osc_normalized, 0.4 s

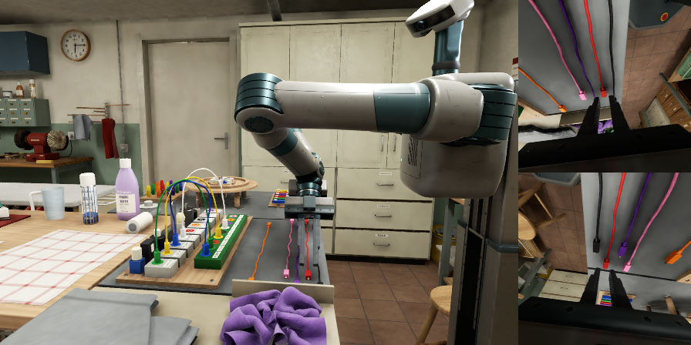R 405 -258 43, 1 -63 -78, 100 2 0, 22. L 398 169 42, -1 63 -78, -100 -2 0, 22. Base. Camera 405 964 387, 14 -98 -16, -99 -15 0

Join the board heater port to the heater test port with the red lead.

[0.002, 0.010, -0.107, 0.000, 0.000, 0.000, 0.66, 0.004, 0.002, -0.100, 0.000, 0.000, 0.000, 0.66, 0.000, 0.000, 0.000]
